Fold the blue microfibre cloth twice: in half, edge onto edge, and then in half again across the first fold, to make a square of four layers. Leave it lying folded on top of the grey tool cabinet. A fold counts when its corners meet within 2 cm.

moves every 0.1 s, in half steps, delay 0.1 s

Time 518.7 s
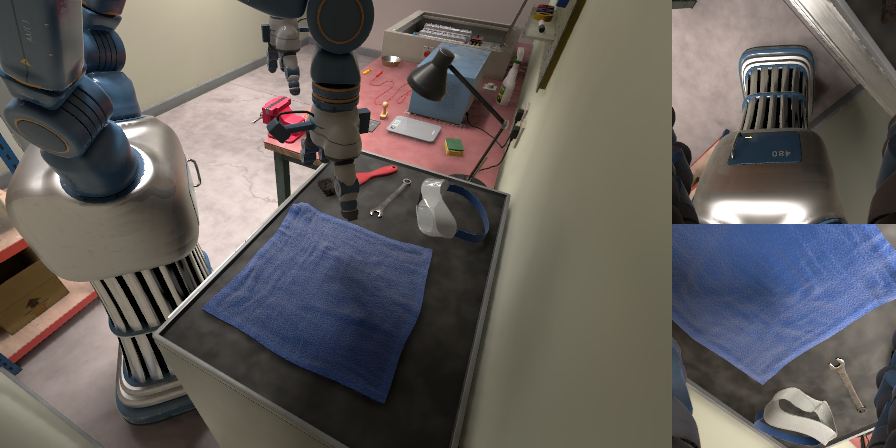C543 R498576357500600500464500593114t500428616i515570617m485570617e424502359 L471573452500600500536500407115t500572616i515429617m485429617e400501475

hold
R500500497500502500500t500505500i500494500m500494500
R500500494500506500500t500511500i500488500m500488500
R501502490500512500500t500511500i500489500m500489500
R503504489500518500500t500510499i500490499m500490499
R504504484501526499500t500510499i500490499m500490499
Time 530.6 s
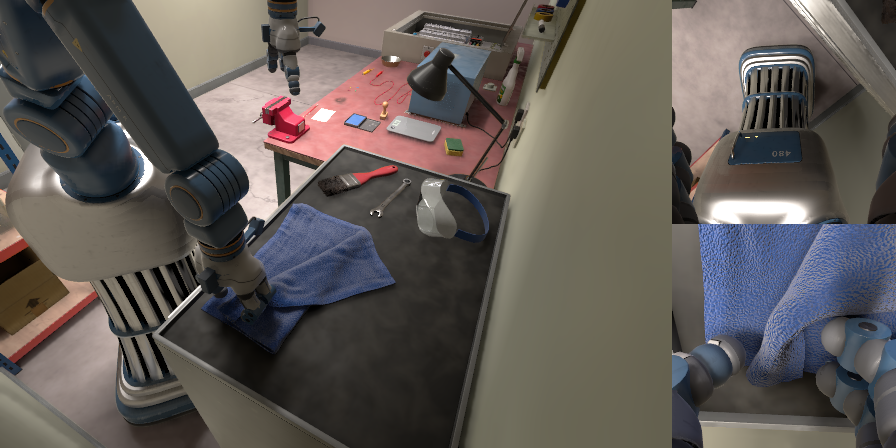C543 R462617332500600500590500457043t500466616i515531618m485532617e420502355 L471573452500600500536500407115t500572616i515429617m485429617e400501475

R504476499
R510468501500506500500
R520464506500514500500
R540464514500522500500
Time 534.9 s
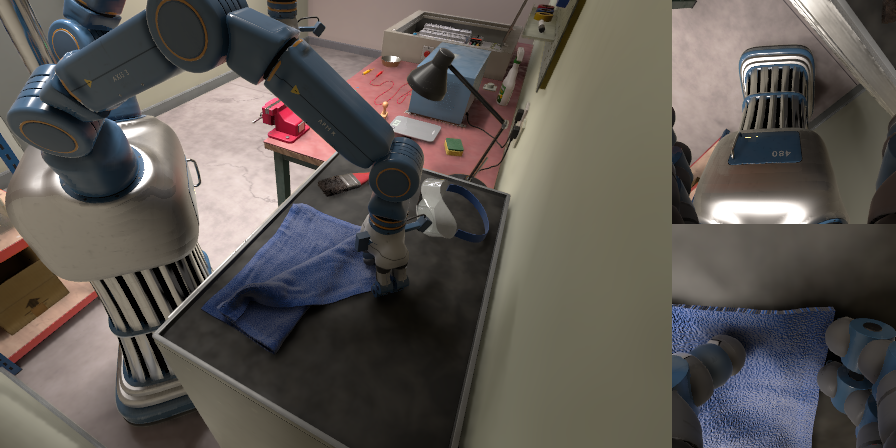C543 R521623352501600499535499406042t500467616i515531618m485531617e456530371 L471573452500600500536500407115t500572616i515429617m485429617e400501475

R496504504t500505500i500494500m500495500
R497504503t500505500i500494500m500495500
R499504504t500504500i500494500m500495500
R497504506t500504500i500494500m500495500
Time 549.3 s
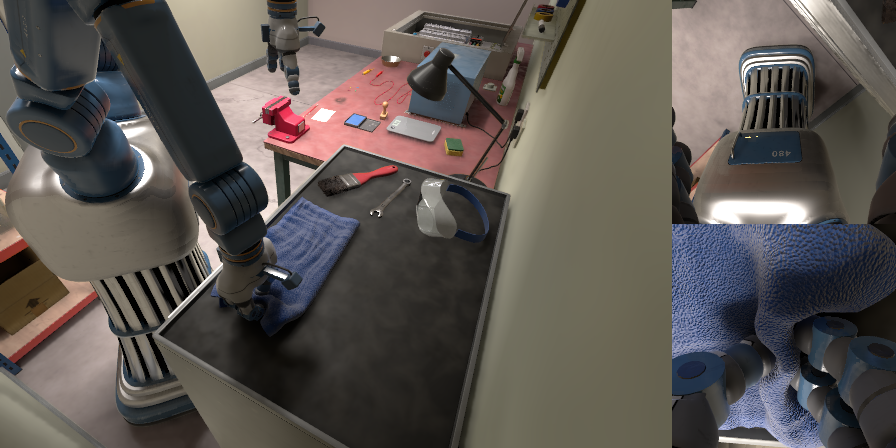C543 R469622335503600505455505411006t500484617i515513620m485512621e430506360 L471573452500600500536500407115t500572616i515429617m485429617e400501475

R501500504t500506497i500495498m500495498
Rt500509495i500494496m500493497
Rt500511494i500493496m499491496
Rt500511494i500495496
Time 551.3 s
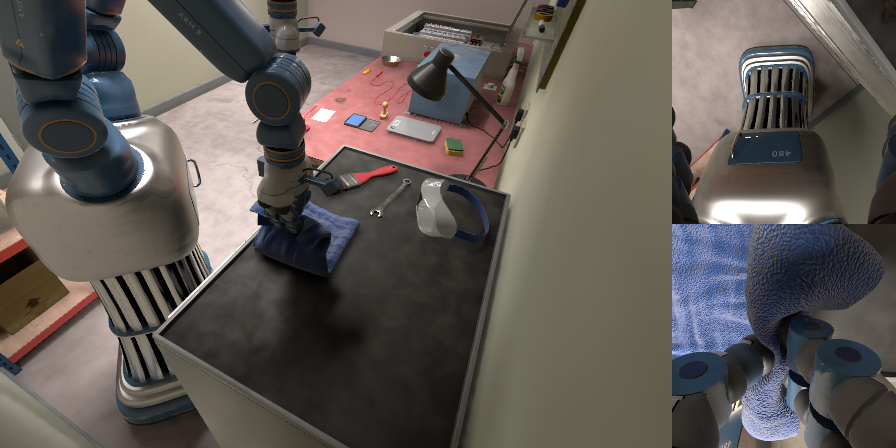C543 R483600364501600502455502411003t500483617i515508620m485509620e423498372 L471573452500600500536500407115t500572616i515429617m485429617e400501475

R528540562
R523548548499500501500
R516548535
R511544525
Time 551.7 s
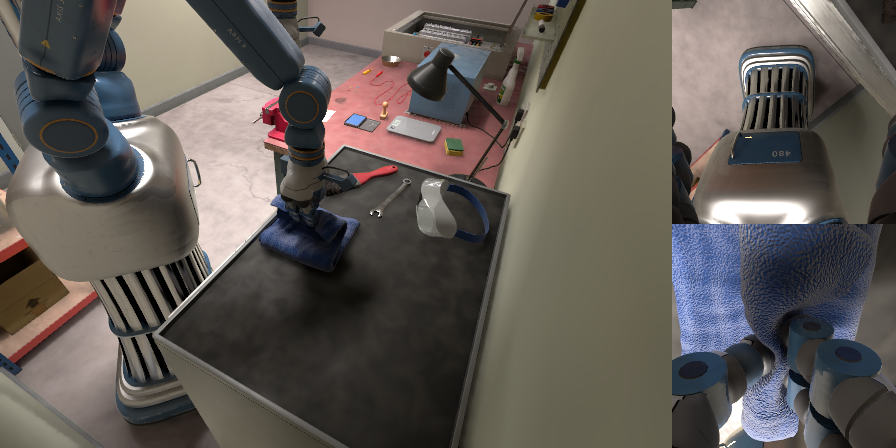C543 R488609375500600500455500411003t500484617i515508620m485509620e431501379 L471573452500600500536500407115t500572616i515429617m485429617e400501475

R507536516
R504528510
R501518504
hold
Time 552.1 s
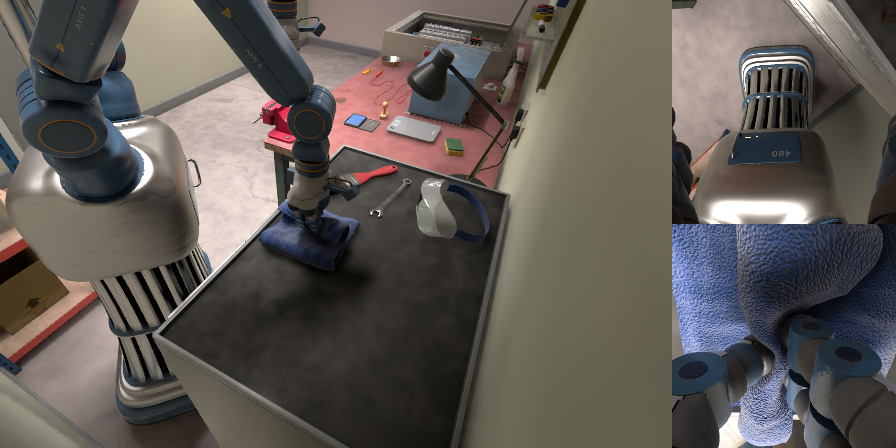C543 R490616378500600500455500411003t500484617i515508620m485509620e437505383 L471573452500600500536500407115t500572616i515429617m485429617e400501475

R500502500
R500500500
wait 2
R499500501t500507496i500499499m499497499
R501500504t500491500i500515502m499513502
R501498504501500499500t500476500i500530501m499531500
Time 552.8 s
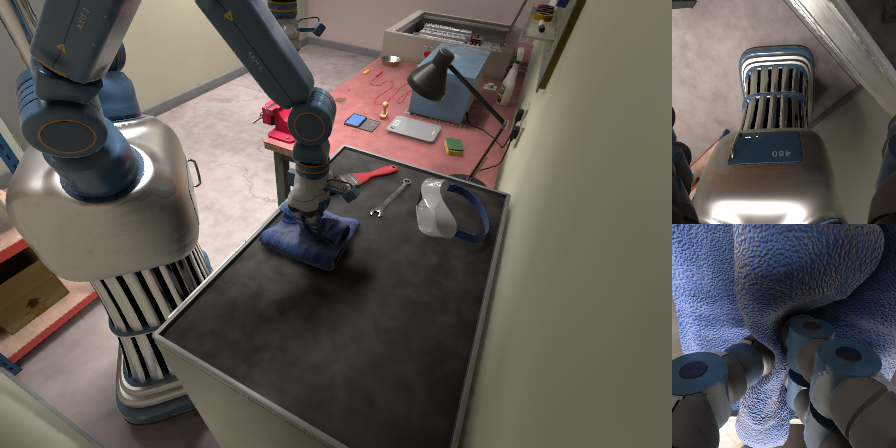C543 R490617378500600501455500411003t500483617i515508620m485510620e438506383 L471573452500600500536500407115t500572616i515429617m485429617e400501475

R501498504504500496500t500473499i500534497m500533497
R501498504508500494500t500478498i500532495m500528496
R501496504511500494500t500486498i500519496m500517496
R504496507514500494500m500510498
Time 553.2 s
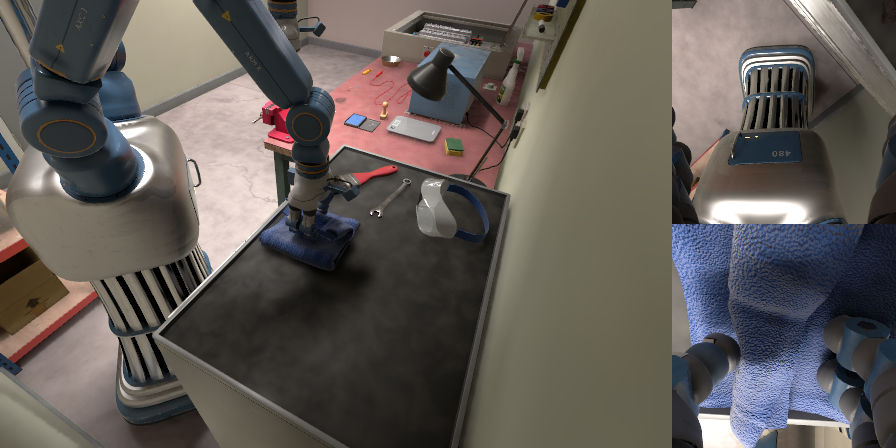C543 R491616380503600505455506411058t500458617i515539619m485538619e437505380 L471573452500600500536500407115t500572616i515429617m485429617e400501475

R504496513516500493500
R507496516516500493500
R508494520517500492500
R511492523517500492500
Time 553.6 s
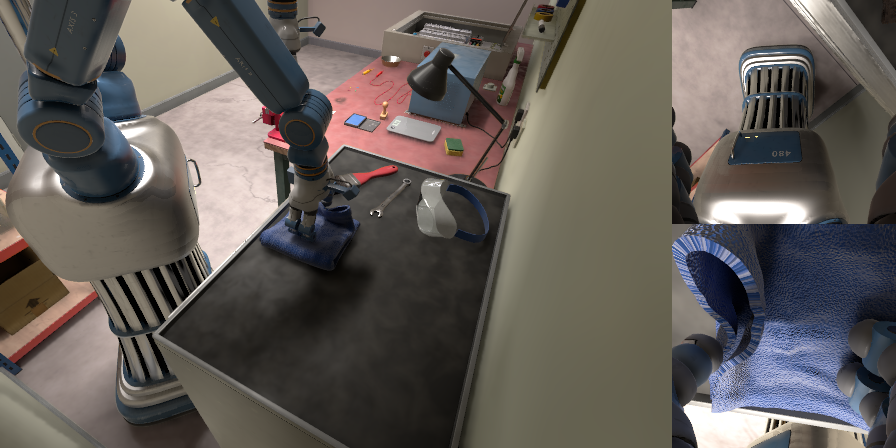C543 R492616382508598516455518412070t500453616i515545617m485545618e435505375 L471573452500600500536500407115t500572616i515429617m485429617e400501475

R513492524513500493500
R514492525511500494500
R511490525510500496500
R510484521507500496500
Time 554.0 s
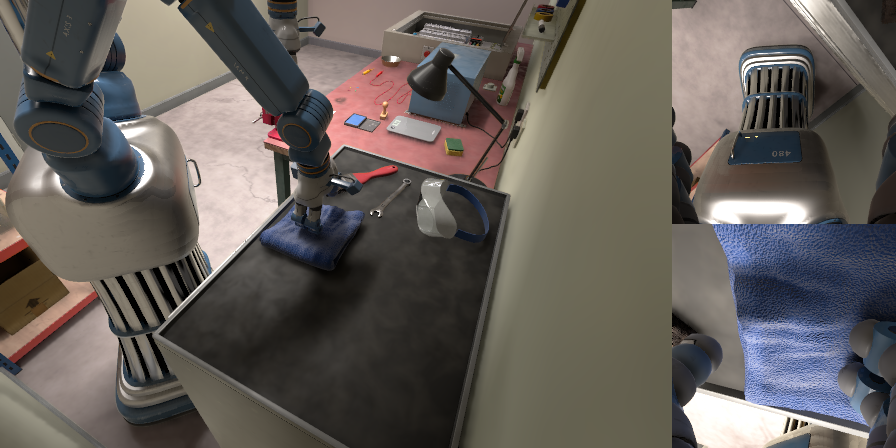C543 R495614388513596526456529415070t500453616i515546617m485545618e435505373 L471573452500600500536500407115t500572616i515429617m485429617e400501475

R508478520
R503470511499500501500
R497464503494500503500
R490452493490500504500
